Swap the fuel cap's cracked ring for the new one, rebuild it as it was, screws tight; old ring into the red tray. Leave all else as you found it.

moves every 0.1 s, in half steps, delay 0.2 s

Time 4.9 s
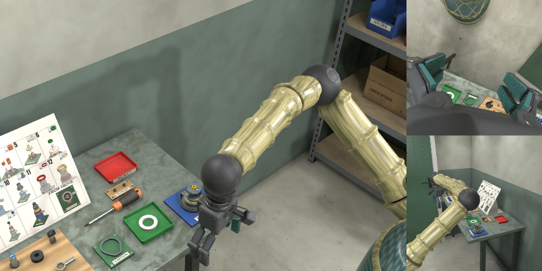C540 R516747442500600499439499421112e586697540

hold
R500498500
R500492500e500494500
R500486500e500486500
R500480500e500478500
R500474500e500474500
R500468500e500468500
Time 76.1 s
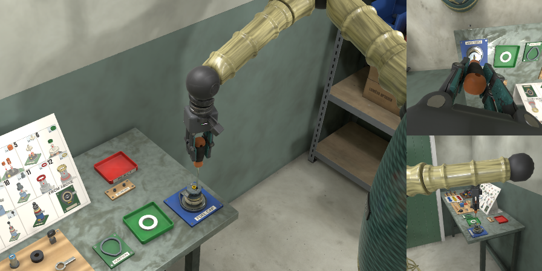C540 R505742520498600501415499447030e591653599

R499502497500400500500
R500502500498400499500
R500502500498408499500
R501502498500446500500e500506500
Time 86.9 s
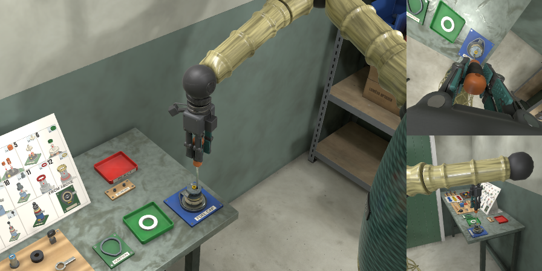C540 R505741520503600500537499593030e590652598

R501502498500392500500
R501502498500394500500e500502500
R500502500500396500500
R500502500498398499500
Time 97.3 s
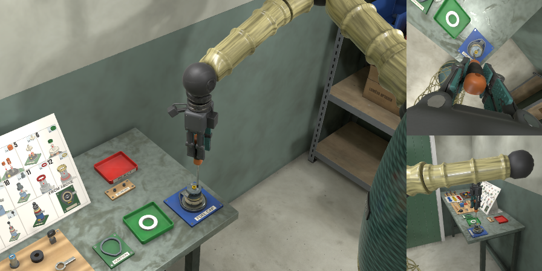C540 R505740520503600499555499584030e590650598

R498500499499600502500
R501500498502598501500e504502502
R501500498502576501500
R501502498500552500500
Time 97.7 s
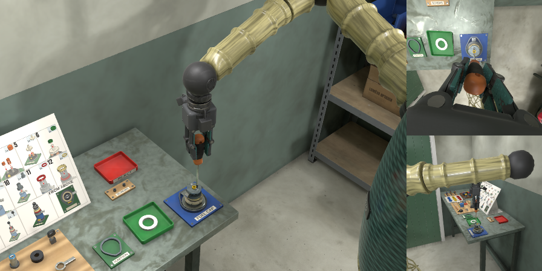C540 R505740520501600498597499524030e591650598

R500506500500528500500
R500508500500506500500
R499506497500470500500
R501502498500438500500
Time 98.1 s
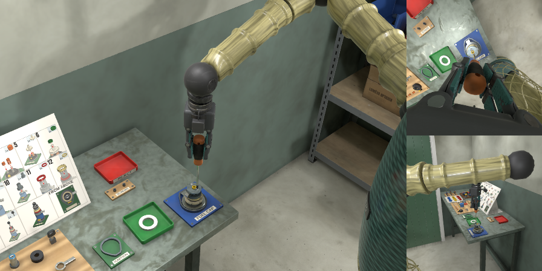C540 R505741520501600498600499490030e591651598

R501502498500414500500e496502498
R501502498498402499500
R501502498498396499500e494506498
R501502498498394499500
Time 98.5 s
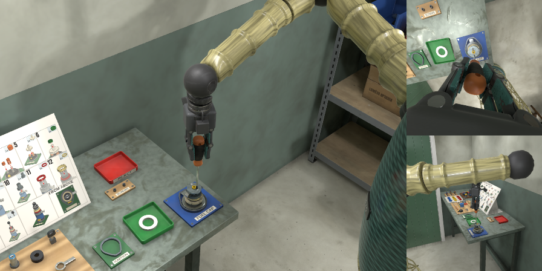C540 R505741519501600499592499538030e590650598

R501502498500396500500
R501502498498398499500
R500502500498396499500e498506499
R500502500498394499500
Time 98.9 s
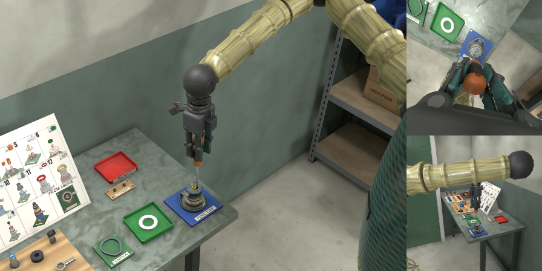C540 R505741520502600500539499592030e589650597

R502502501498394499500
R501502498500396500500
R501502498500396500500e498506499
R500502500501396498500
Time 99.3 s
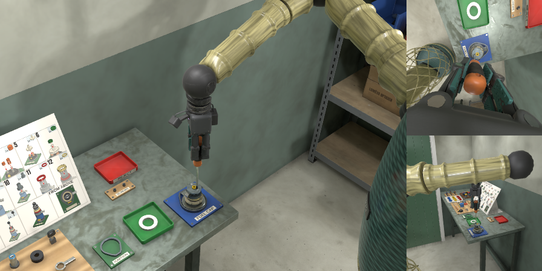C540 R505741520502600501463500593030e590650597

R500502500499396497500
R500502500498396499500
R501502498500396500500e502506501
R501502498500396500500
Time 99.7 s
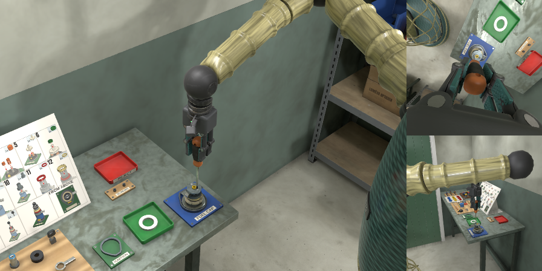C540 R505741520501600502408500540030e590650598

R498502499499398497500
R498502499499396497500
R500502500500396500500e506504502
R500502500500396500500
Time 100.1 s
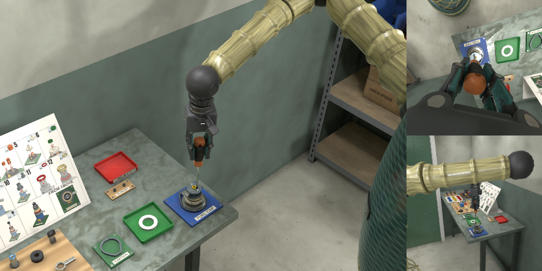C540 R505741520499600502407500464030e590650598

R500504500500400500500
R498504499501404498500e503504503
R499504497501434498500
R498504499500474500500
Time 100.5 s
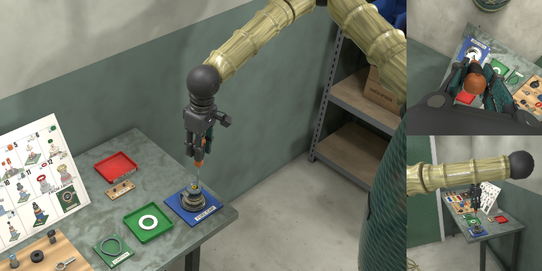C540 R505741520498600500458499409030e591651598

R500504500
hold
R500502500
R498490499
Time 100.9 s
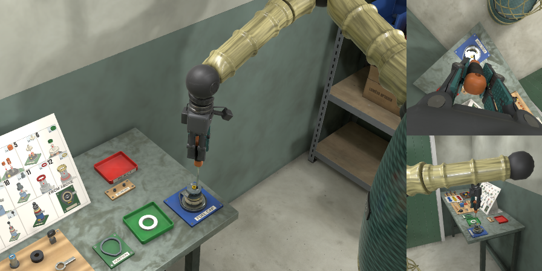C540 R505741520498600500478500402030e591651598

R496472498500504500500
R479468493501518498500
R454476485499534497500
R423490476499554497500
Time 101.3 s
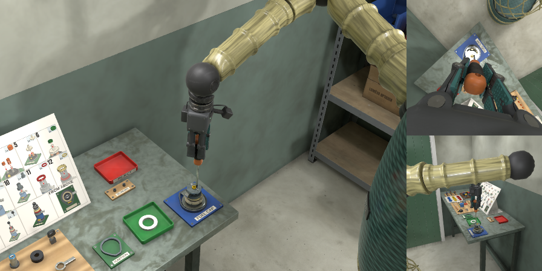C540 R504738520498600500475499403030e590649598

R404500470501570498500
R399510467501578498500e405498448
R399514467502582501500e411506449
R401518468501584503500e418504447
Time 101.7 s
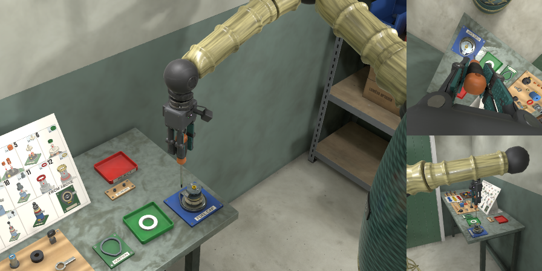C540 R484737514501600500430501428030e572646589

R401518468501582503500e422504444
R401520466501582503500
R401520466501582503500
R401520466501582503500
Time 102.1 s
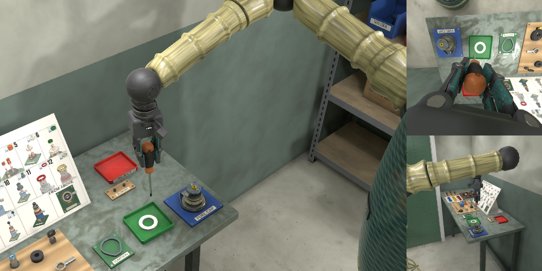C540 R462741507501600500401501483030e554648576

R402520464501582503500
R400520465501582503500
R401524466502580501500
R415536470502564501500
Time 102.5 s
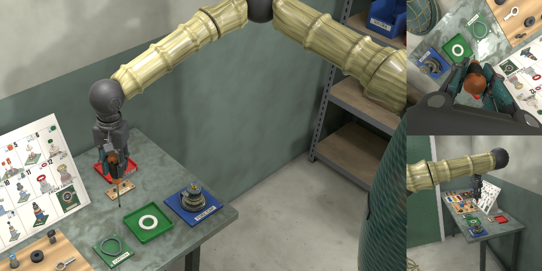C540 R443745501501600499407501536030e538650560

R430552474503546503509
R454554485501528503500
R475546493501514503500
R490536498
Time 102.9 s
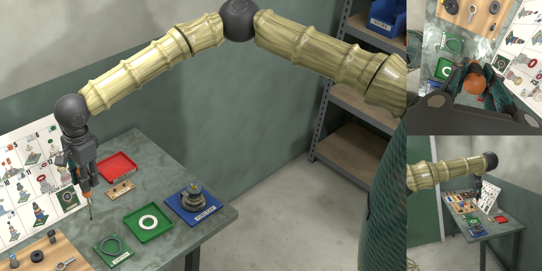C540 R426754495501600500431501572031e526658546

R500530500
R513518510
R525510522
R544516539
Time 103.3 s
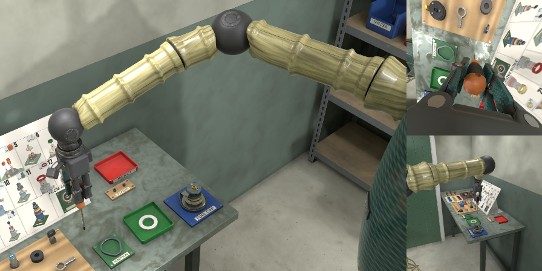C540 R424761494500600500434500575031e525661545

R558526551
R564540558
R563552556e543520558
R558560551
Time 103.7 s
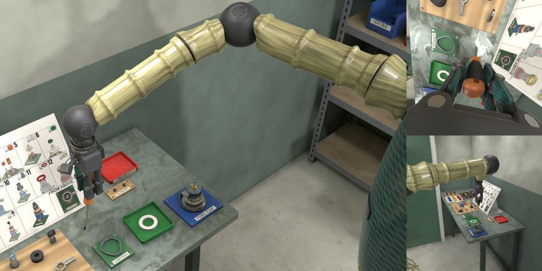C540 R434764503499600500434499575031e534660557

R554560547
R545562541
R540568535
R529562523
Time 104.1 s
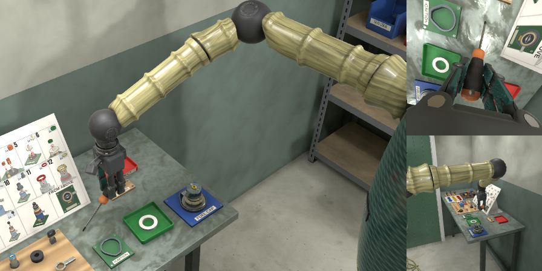C540 R446777514500600500433500575031e541665566

R520552515
R513544510
R510540507
R507532505
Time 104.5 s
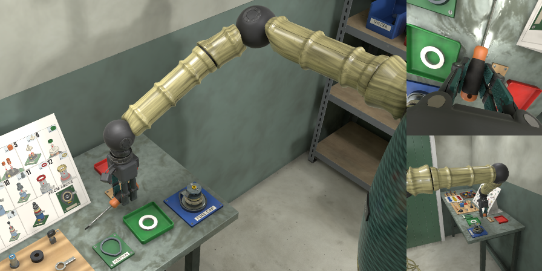C540 R452790519500600500433500575031e543671568

R505526504500500500519
R503516503
R500506500
hold
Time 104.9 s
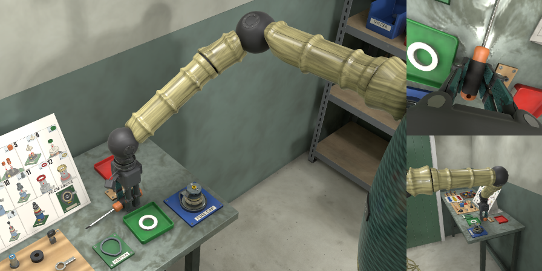C540 R453797520500600500433500575039e543674568

R501498498
hold
hold
R500480500
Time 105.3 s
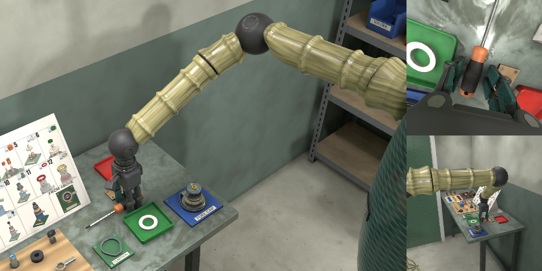C540 R453797520500600500433500575050e543674568

R501460498500500500515
R510442498
R524436500
R547428503
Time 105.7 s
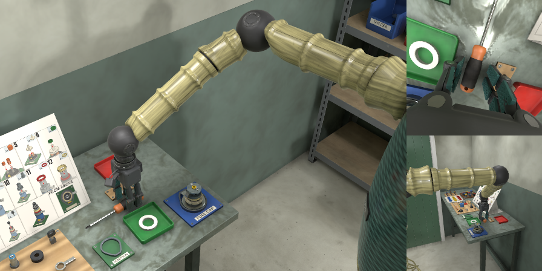C540 R453791520500600500433500575063e545669570

R571432502e557458551
R586440502
R594454504
R603470503
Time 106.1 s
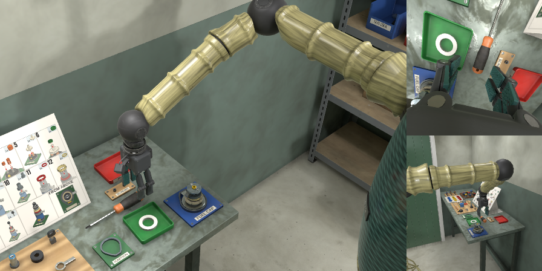C540 R467775521500600500434500575065e556660579

R606480502
R605486504
R601490504501502498500e571498542
R580498502
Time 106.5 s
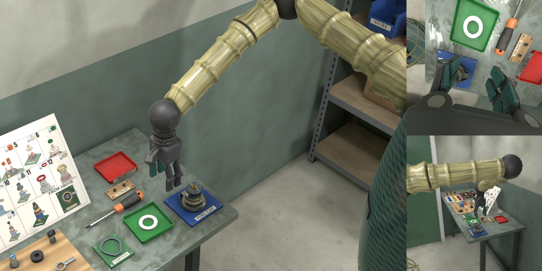C540 R490770521500600500433500575065e572655590

R556508500
R529518499
R507524499
R500518500
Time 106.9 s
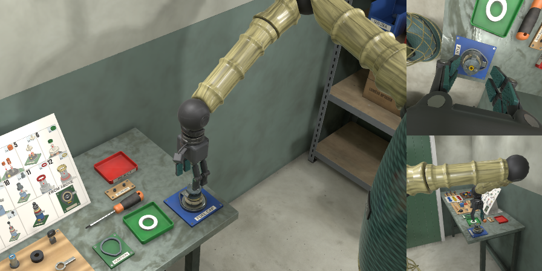C540 R503770522500600500434500575065e580656594

hold
hold
R501500498
hold
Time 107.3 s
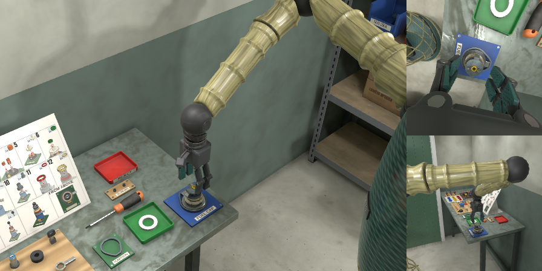C540 R503773522500600500434500575065e579657594

hold
hold
R502514501500498500500
R502532501500496500500
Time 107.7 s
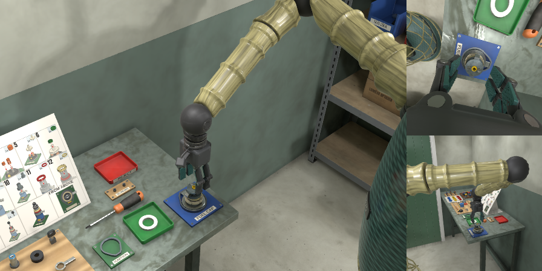C540 R503774522501600500434500575065e579657594

R500546500500496500500
R498550499
R500542500
R501526498499500502500
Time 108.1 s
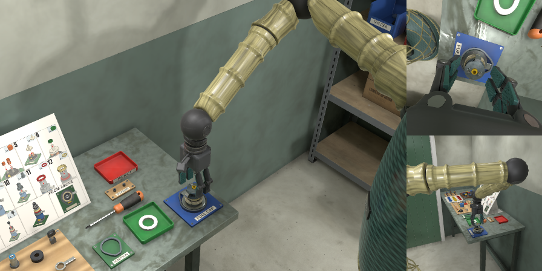C540 R503781522501600500432500574065e576660593

R501510498
hold
hold
R500500500500500500481
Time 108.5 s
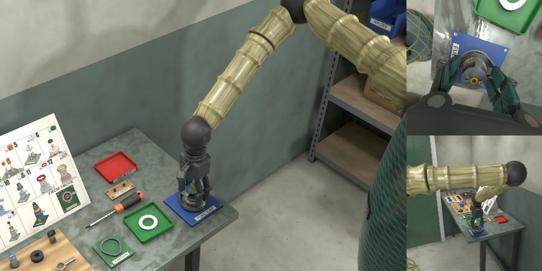C540 R503786522500600500432500574065e576662592

hold
hold
hold
hold
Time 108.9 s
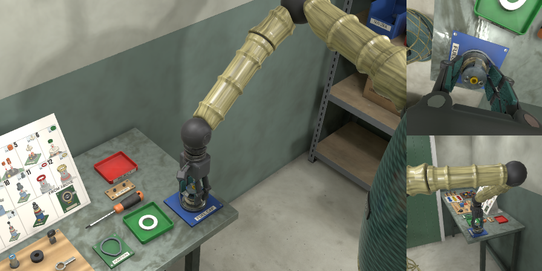C540 R503786522500600500432500574048e576662592

R501498498500500500497
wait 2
R498484499
R498466499
R501450498e517480507
R500446500e518480508
